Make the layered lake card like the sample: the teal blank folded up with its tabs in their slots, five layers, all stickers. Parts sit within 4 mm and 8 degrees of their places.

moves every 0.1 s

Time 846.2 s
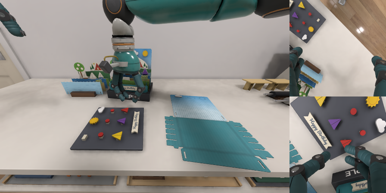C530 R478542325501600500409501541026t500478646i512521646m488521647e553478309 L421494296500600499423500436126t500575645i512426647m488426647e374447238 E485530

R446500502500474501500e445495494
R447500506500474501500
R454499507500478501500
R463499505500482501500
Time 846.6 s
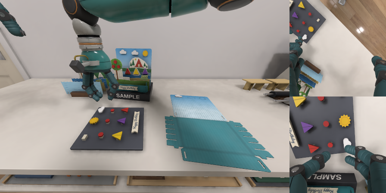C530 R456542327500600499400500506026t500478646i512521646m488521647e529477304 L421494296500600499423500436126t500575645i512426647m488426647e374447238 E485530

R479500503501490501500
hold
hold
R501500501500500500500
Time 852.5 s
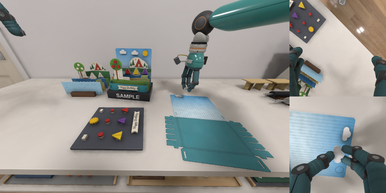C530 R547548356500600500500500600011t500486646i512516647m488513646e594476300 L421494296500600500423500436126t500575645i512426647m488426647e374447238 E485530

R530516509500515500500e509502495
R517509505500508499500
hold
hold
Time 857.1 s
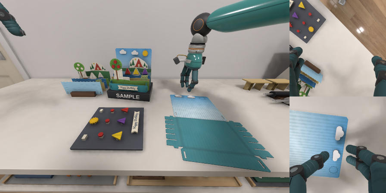C530 R543546358500600501491499600033t500474646i512524647m488525647e591476301 L421494296500600500423500436126t500575645i512426647m488426647e374447238 E485530

R458483479500476500500
R457485478499475500500
R456485478499475500500
R457487479500476500500
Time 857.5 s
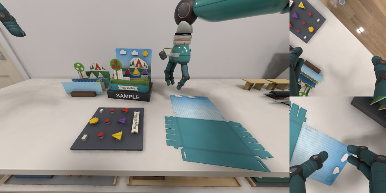C530 R524539349499600500455499589036t500473646i512525647m488526647e585474304 L421494296500600499423500436126t500575645i512426647m488426647e374447238 E485530

R457491478500476500500e476496508
R455494478500475500500e472496508
R455497478500475500500
R455499477499476500500
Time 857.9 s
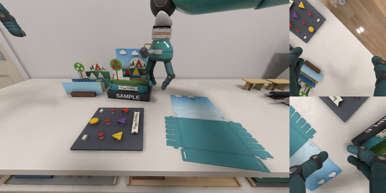C530 R505536339500600501425499567036t500473646i512525647m488526647e573473308 L421494296500600500423500436126t500575645i512426647m488426647e374448238 E485530

R455501478499476500500
R455502478500476500500
R455504478500476500500
R455505478500476500500
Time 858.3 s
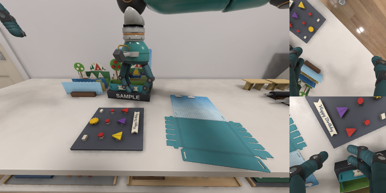C530 R485537329500600500406500535036t500473646i512525647m488526647e557475309 L421494296500600499423500436126t500575645i512426647m488426647e374448238 E485530

R455506478500475500500e460501498
R456507478500475500500e460500496
R456508478500476500500
R457507479500477501500
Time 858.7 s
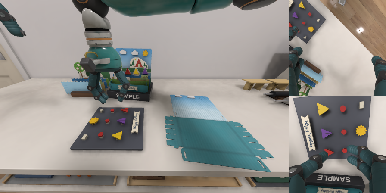C530 R465540319501600500400501498036t500473646i512525647m488526647e539476307 L421494296500600499423500436126t500575645i512426647m488426647e374447238 E485530

R462506482500480501500
R471505485500484500500
R484503492500491500500
R495501498
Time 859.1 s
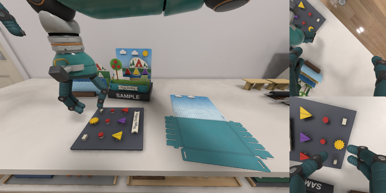C530 R452542313500600500403501475036t500473646i512525647m488526647e527477303 L421494296500600500423500436126t500575645i512426647m488426647e374447238 E485530

hold
hold
R500511500
R500522500
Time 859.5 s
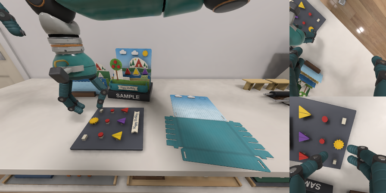C530 R452544313500600500403500475036t500473646i512525647m488526647e526478303 L421494296500600500423500436126t500575645i512426647m488426647e374447238 E485530

R500526500499500500500
R500525500
R499520499
R500514500
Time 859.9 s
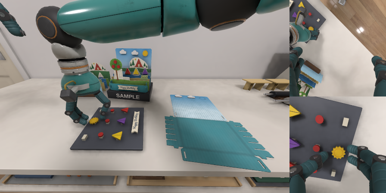C530 R452554312500600499403500475036t500473646i512525647m488526647e525484301 L421494296500600499423500436126t500575645i512426647m488426647e374447238 E485530

R500507501
R500503500
Ri500501500
Rt500505500i500495500m500495500
Rt500506500
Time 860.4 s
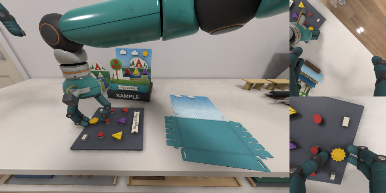C530 R452556313500600499403500475034t500474646i512525647m488525647e525485301 L421494296500600500423500436126t500575645i512426647m488426647e374447238 E485530

Rt500506500i500495500m500498500
Rt500506500i500494500m500500499
Rt500501500i500495500
Ri500495500
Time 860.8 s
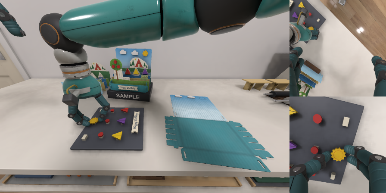C530 R452556313500600499403500475026t500479646i512520647m488525646e525485301 L421494296500600499423500436126t500575645i512426647m488426647e374447238 E485530

Rt500504499i500497499m500497500
Rt500508497i500495498m500495499
Rt500511496i500493497m500493498
hold
Rt500506498m500498500
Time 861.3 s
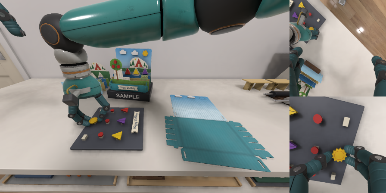C530 R452556313500600499403500475020t500482645i512520647m488520645e525485301 L421494296500600499423500436126t500575645i512426647m488426647e374447238 E485530

Rt500505499i500493498m500499500
R500500500
R500497500
R500494500
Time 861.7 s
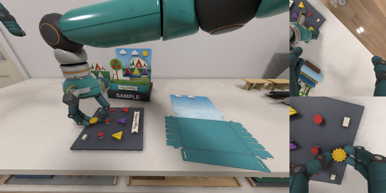C530 R452556312500600499403500475021t500482645i512519646m488520645e525485301 L421494296500600499423500436126t500575645i512426647m488426647e374447238 E485530

R500488500e501490503
R500483500
R500478500
R500477500
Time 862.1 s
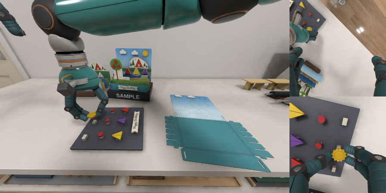C530 R452549312500600500403500475021t500482645i512519647m488520645e526480302 L421493296500600500423500436126t500575645i512426647m488426647e374447238 E485530

R500485500
hold
R500500500
hold
hold
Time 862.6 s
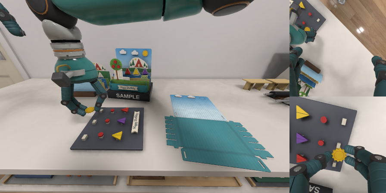C530 R452545312500600499403500475021t500482645i512519647m488520645e526478303 L421494296500600499423500436126t500575645i512426647m488426647e374447238 E485530

B500498500
B499495500
B499491500
B498488500
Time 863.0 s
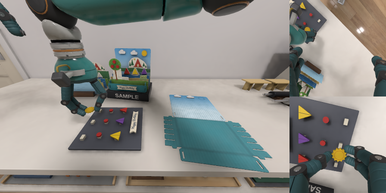C530 R452545313500600499403500475021t500482645i512519647m488520645e526478303 L421494296500600500423500436126t500575645i512426647m488426647e375447238 E485530

B498484500
B498481500
B497478500
B497475500
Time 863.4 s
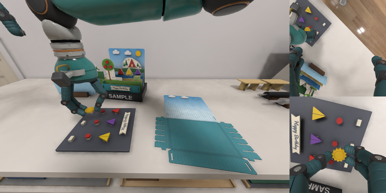C530 R452545312500600499403500475021t500482645i512519647m488520645e526478302 L421494296500600499423500436126t500575645i512426647m488426647e374447238 E485530

B497472500
B496469500
B496468500
B496466501
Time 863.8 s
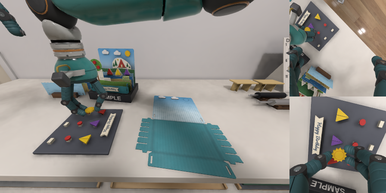C530 R452545312500600499403500475021t500482645i512519647m488520645e526478303 L421494296500600499423500436126t500575645i512426647m488426647e374447238 E485530

B496464501
B496463500
B495462500
B495462500
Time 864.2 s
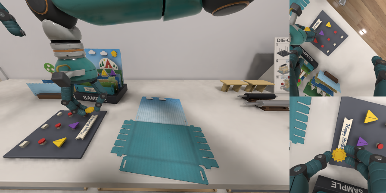C530 R452545312500600499403500475021t500482645i512519647m488520645e526478302 L421494296500600499423500436126t500575645i512426647m488426647e374447238 E485530

B495462500
B496462500
B496462500
B496463500
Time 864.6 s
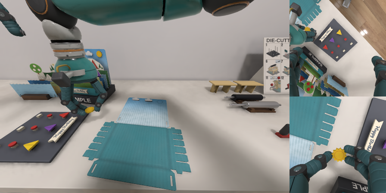C530 R452545312500600499403500475021t500482645i512519647m488520645e526478303 L421494296500600500423500436126t500575645i512426647m488426647e374447238 E485530

B495464500
B496466500
B496468500
B496470501
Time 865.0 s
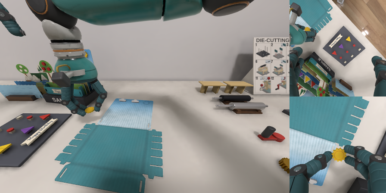C530 R452545312500600499403500475021t500482645i512519647m488520645e526478303 L421493296500600500423500436126t500575645i512426647m488426647e374447238 E485530

B497472501
B497475500
B497478500
B498481500
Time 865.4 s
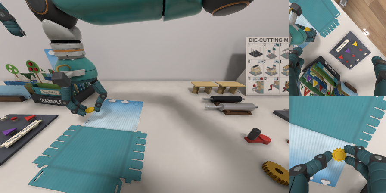C530 R452545312500600499403500475021t500482645i512519647m488520645e526478302 L421494296500600499423500436126t500575645i512426647m488426647e374447238 E485530

B498484500
B498487500
B499491500
B500495500
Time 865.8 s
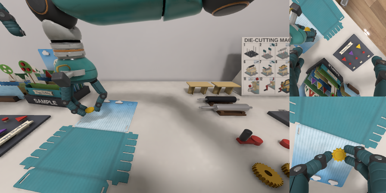C530 R452545313500600499403500475021t500482645i512519647m488520645e526478303 L421493296500600499423499436126t500575645i512426647m488426647e374447238 E485530

hold
hold
hold
hold
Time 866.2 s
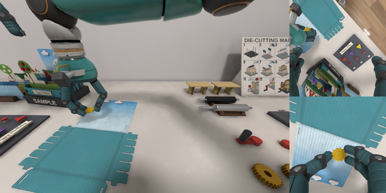C530 R452545313500600499403500475021t500482645i512519647m488520645e526478303 L421494296500600499423500436126t500575645i512426647m488426647e374447238 E485530

hold
hold
hold
R506501507500512500500
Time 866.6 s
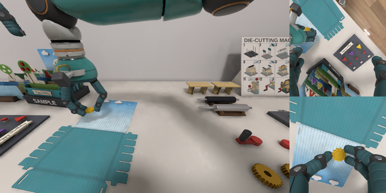C530 R452545313500600499403500477021t500482645i512519647m488520645e526478303 L421494296500600499423500436126t500575645i512426647m488426647e374447238 E485530

R513503515500524500500
R517504520500530500500
R518504521501533500500
R518504522501535500500
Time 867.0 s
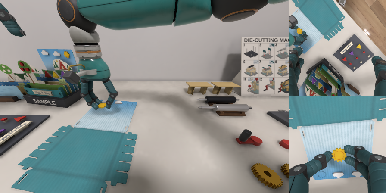C530 R460546321500600500403500523021t500482645i512519647m488520645e532480304 L421494296500600499423500436126t500575645i512426647m488426647e374447238 E485530

R519504522500535500500
R519504521500534500500e512500503
R519504522501535499500t500504499m500498499e512499503
R518504521501535499500
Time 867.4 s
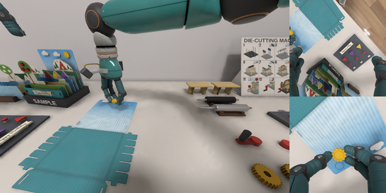C530 R468548331500600500428500569021t500481646i512519646m488520645e537481306 L421494296500600500423500436126t500575645i512426647m488426647e374447238 E485530

R518505521500534500500
R518503522501534500500
R518503521501533500500
R515504518500529500500
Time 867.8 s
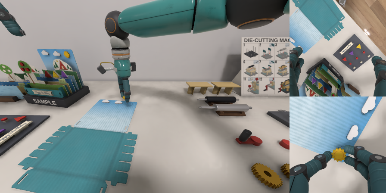C530 R476550341500600500471500596021t500481646i512519646m488519645e542483307 L421493296500600500423500436126t500575645i512426647m488426647e374447238 E485530

R512503514500523500500
R506501508500513500500
R502500503
hold
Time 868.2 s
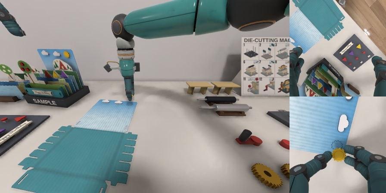C530 R478550343500600500487500599021t500481646i512519646m488519645e543483307 L421494296500600500423500436126t500575645i512426647m488426647e374447238 E485530

R500500500501500500500
R500500500
hold
R500502499
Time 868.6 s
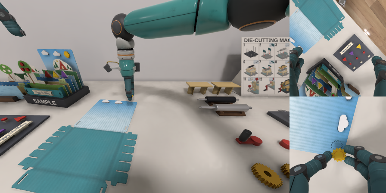C530 R478551343500600501487500599021t500481646i512519646m488519645e543483307 L421494296500600499423500436126t500575645i512426647m488426647e374447238 E485530

R499509498499500500500
R498516497499501500500
R498517498
R499512499t500504499i500495499m500499500
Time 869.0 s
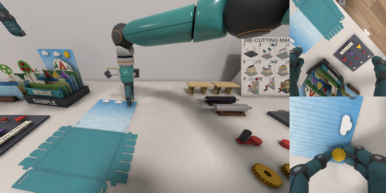C530 R478557342500600500488500599021t500481646i512519646m488519645e542486306 L421494296500600499423500436126t500575645i512426647m488426647e374447238 E485530

R500506500t500501500i500498500
Rt500499500i500501500m500501500
Rt500498500i500502500m500502500
Rt500497500i500503500m500504500
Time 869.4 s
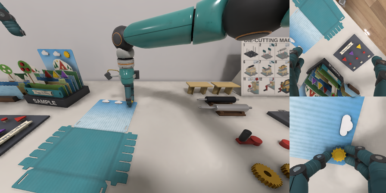C530 R478558343500600500488500599025t500479646i512521647m488521645e542487305 L421494296500600500423500436126t500575645i512426647m488426647e374447238 E485530

Rt500497500i500503500
Rm500501500
Rm500498500
R500499500m500497500
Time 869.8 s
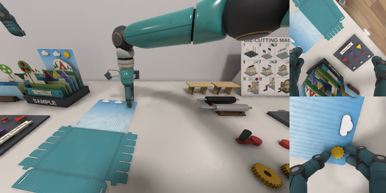C530 R478558342500600500488500599029t500477646i512523647m488522645e542487305 L421494296500600499423500436126t500575645i512426647m488426647e374447238 E485530

R500494500e501493502
R500490500t500498500m500500501
R500492500m500502501
hold
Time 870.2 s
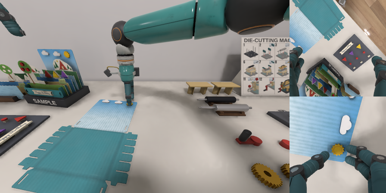C530 R478555342500600500488500599031t500475646i512523647m488522646e542485306 L421494296500600499423500436126t500575645i512426647m488426647e374447238 E485530

Rm500502501
hold
R499500502t500500499
R497501512
R496502521
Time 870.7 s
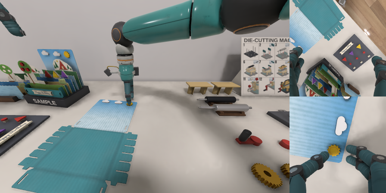C530 R477555346500600500488501599031t500475645i512523647m488523647e540485306 L421494296500600500423500436126t500575645i512426647m488426647e374447238 E485530

R497504516
R498506506
R500506501
R501505500
